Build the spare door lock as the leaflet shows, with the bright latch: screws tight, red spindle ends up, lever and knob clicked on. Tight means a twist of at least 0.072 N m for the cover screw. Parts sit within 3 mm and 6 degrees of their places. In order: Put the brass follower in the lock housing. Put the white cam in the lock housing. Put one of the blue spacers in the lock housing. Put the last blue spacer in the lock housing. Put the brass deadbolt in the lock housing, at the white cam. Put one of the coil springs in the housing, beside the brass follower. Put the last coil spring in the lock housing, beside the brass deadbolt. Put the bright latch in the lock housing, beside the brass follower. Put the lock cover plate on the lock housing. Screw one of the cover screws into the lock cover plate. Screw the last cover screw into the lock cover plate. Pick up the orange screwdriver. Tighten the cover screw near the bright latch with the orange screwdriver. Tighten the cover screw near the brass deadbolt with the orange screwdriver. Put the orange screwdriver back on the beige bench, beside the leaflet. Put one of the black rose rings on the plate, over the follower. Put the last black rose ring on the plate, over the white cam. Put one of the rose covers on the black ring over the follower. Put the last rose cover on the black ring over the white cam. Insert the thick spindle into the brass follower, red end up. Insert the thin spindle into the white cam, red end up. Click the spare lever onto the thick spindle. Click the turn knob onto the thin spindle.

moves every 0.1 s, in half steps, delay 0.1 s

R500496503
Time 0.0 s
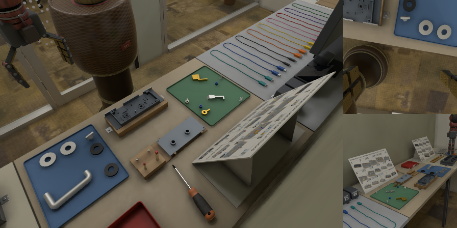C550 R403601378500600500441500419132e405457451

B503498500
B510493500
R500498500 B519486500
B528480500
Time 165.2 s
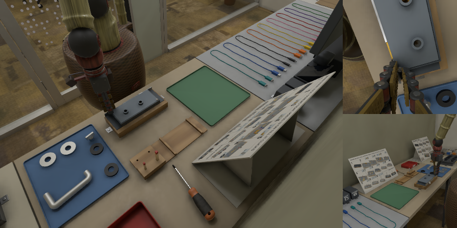C550 R438646380501600499525499403007e424492441

R502502510503622500500
R502502510503620500500
R505502510501620499500
R506502508500620500500
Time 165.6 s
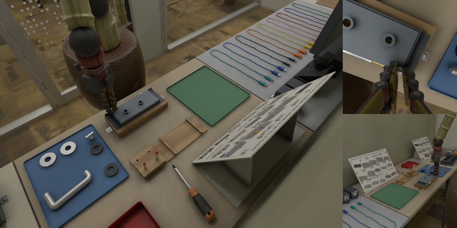C550 R439646382500600499441499419007e424492441

R506502508501620499500
R507502507501620499500
R507502504501620499500
R507502504501620499500
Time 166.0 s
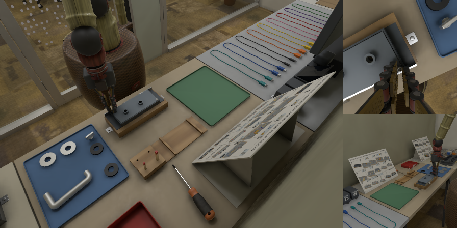C550 R440646382500600499400500493007e425492441

R507502501500620497500
R506502500500620497500
R506502500500620497500
R504502498500622500500
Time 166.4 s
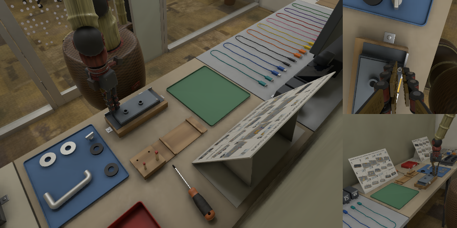C550 R441646382500600499430501572007e425492441

R503502497500622500500
R503502497500620497500
R500502497500620497500
R498502496499620499500
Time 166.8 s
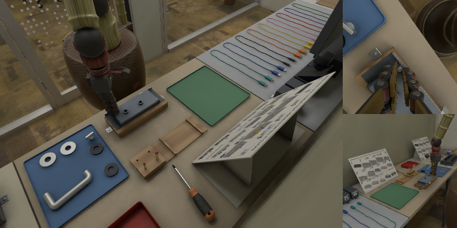C550 R442646381500600500511500599007e426492440

R497500497500620500500
R496498499500614500510
R497498500500574500507
hold
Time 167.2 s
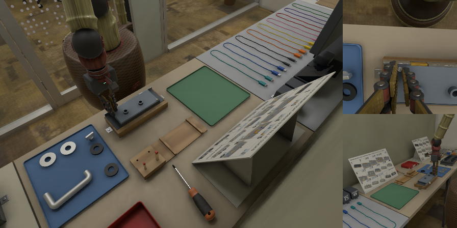C550 R441646380500600500580500560007e425492439

hold
hold
hold
R500498503500492500500
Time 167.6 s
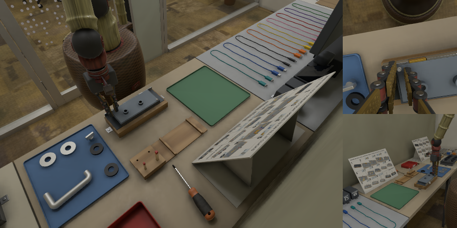C550 R441646380500600500583500556014e425492439

R502498504500452500500
R502496507499408499500
R502496507499386499500
R500496508500382500500
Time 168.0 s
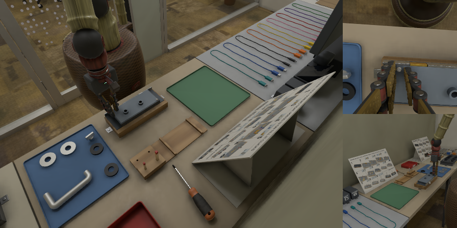C550 R442646380501600499551500586015e425492440

R500496508500380500500
R499496507500380500500
R498498509500380500500
R496498507500380500500
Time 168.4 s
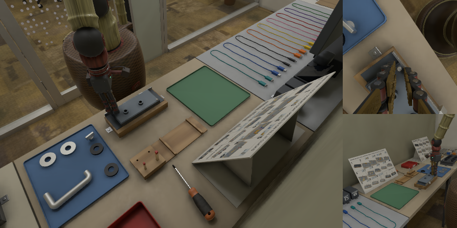C550 R442646382500600500466500594015e425492441

R495498506499382499500
R495496506499382499500
R493496505500380500500
R492496503499380501500
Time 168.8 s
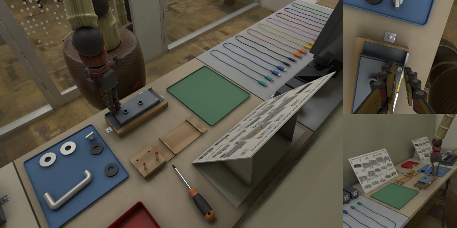C550 R441646383501600499406501534015e425492441

R493498502499382501500
R493498502500382500500
R494498500500380500500
R494496497500380500500
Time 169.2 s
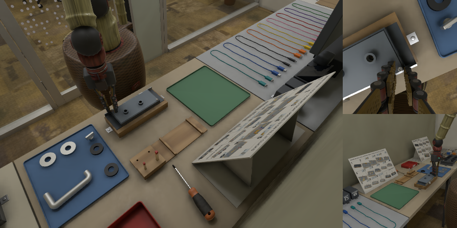C550 R439646383501600500413500450015e424492441

R496496496499380501500
R497496494499380501500
R498498496500382500500
R498498496500382500500
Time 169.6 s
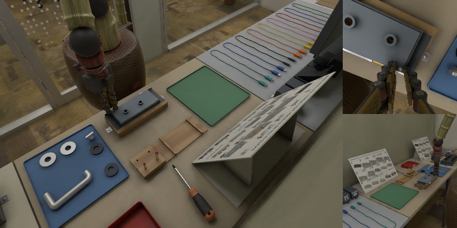C550 R439646381500600500484500401015e424492440

R501498496499380499500
R503496497499380499500
R503496497500382500500
R504498498499382501500
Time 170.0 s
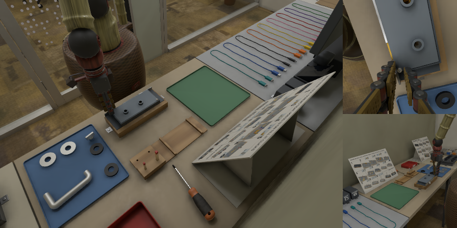C550 R439646380501600500565499424015e425492440

R506502500497380500500
R504502501499388499500
R503502503500430500500
R500502506500474500500
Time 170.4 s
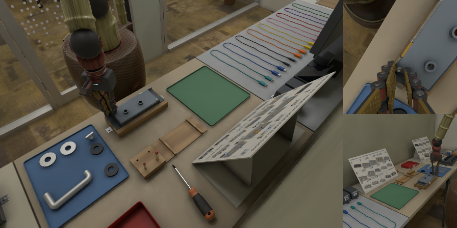C550 R440646379501600499600499495015e425492439

hold
R499502504
hold
R499498504
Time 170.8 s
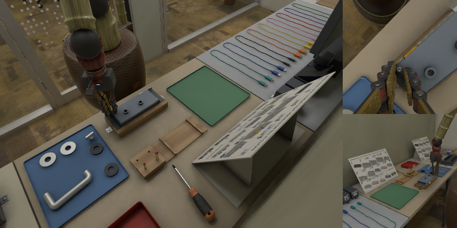C550 R440646379501600499600499500014e425492439

R499496504500500500493
R499496504500500500485
hold
hold
hold
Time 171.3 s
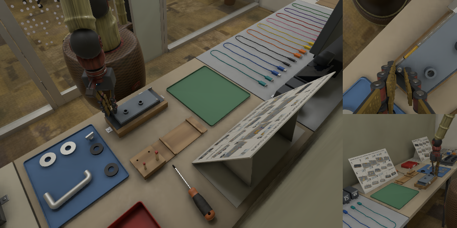C550 R440646379501600499600499500012e425492439

hold
hold
hold
hold
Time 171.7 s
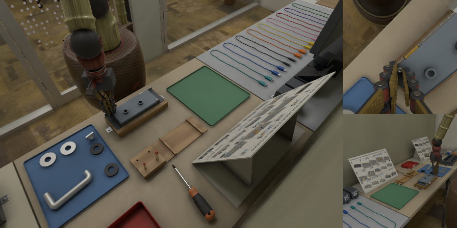C550 R440646379501600499600499500008e425492439

hold
R500496503500508500500
R497498503500550500500
R496498504500594500500
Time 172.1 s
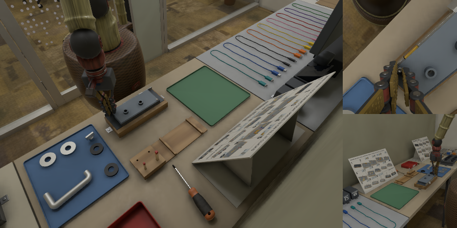C550 R440646379500600499600500494007e425492439

R495498506500614500500
R495498506500618500500
R496498507501620499500
R496498507501620499500
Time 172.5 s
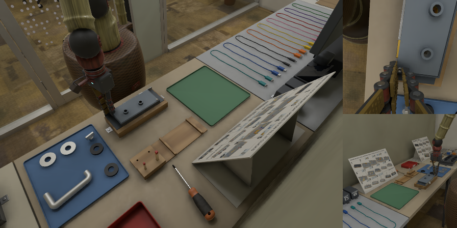C550 R439646380500600499563499422007e424492440

R498498509500618500500
R499498510501618501500
R500498508503620500500
R502498510501620499500
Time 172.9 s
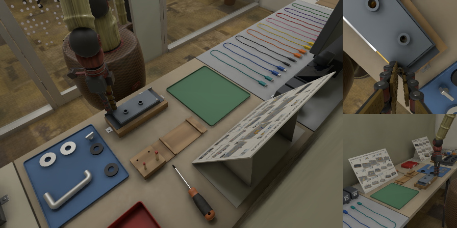C550 R439646381500600499481499402007e424492440

R502498510501620499500
R503498508501618499500
R505498507501618499500
R505498507500620500500
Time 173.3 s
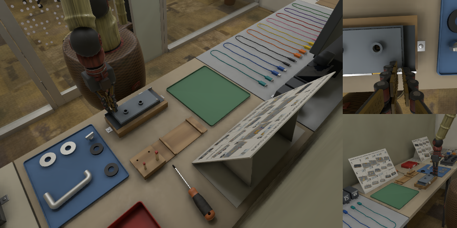C550 R440646382500600499408500461007e425492441

R506498505500620500500
R507498504501620499500
R506498503501620499500
R506498503501618499500
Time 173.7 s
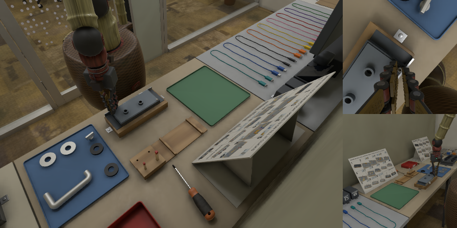C550 R441646382500600499407500537007e425492441

R506498500499618499500
R504498498499620499500
R504498498501620499500
R503498497501620499500
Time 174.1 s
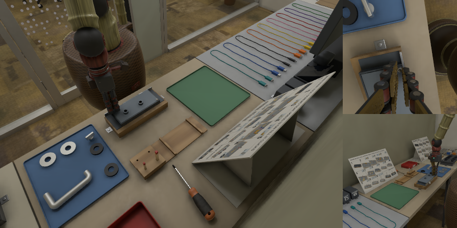C550 R441646381500600499468501595007e426492440

R500498497500620500500
R500498497499620499500
R499496499499620499500
R499496499499612499510
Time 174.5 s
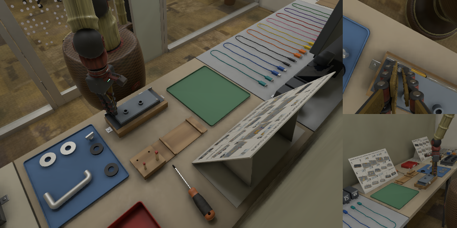C550 R441646380500600500553500585007e426492439

R500496500500570500508
R500496503500526500500
R500496503
hold
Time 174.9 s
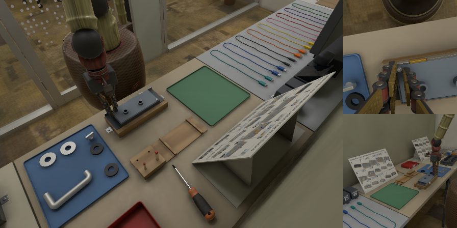C550 R441646380500600500583500556016e425492439

hold
R499496501500492500500
R502496504500452500500
R503496506500408500500
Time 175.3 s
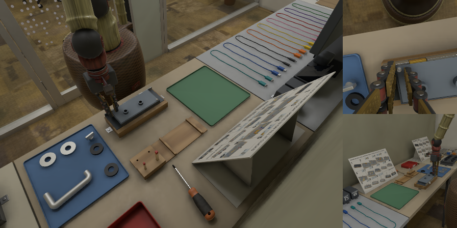C550 R441646380500600500579500561015e425492439

R505496507499386499500
R502496507499382499500
R500498508500380500500
R498498509500380500500
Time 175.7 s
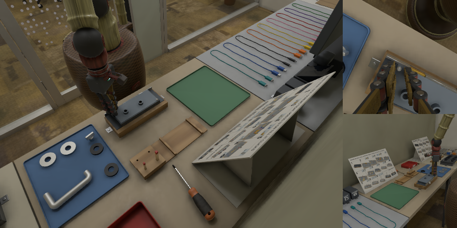C550 R442646381501600499509501600015e426492440

R498498509500380500500
R496496507500382500500
R495496506500382500500
R495496506499380499500
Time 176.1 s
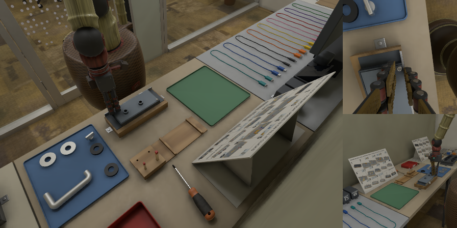C550 R441646382500600500430500571015e425492441

R493498505499380499500
R493498505499380501500
R493496502499380501500
R494496500500382500500
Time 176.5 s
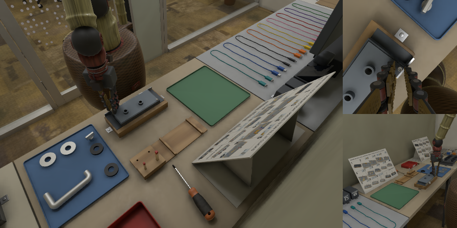C550 R440646383500600499400500491015e425492441

R493498499500382500500
R494498497499380501500
R494496497499380501500
R497496497500380500500
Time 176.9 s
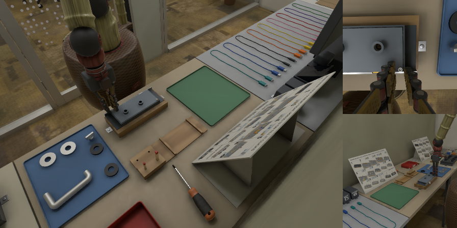C550 R439646382500600499443500418015e424492441

R498498496500382500500
R500498494500382500500
R500496494499380499500
R501496496499380499500
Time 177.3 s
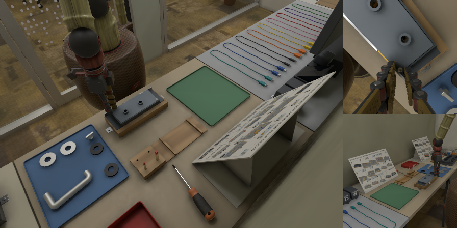C550 R439646381500600500526500404015e424492440

R501498499497382500500
R504498498499382501500
R506498500499380501500
R506498500500388500485
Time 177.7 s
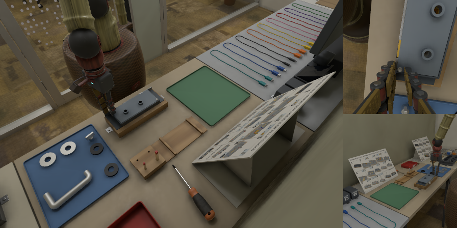C550 R439646379500600499591500458015e425492439

R503498503500430500500
R500496503500474500500
hold
hold
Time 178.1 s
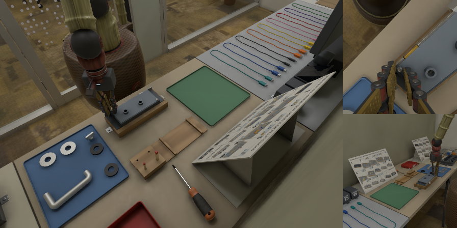C550 R440646379500600500600500500009e425492439

hold
hold
hold
hold
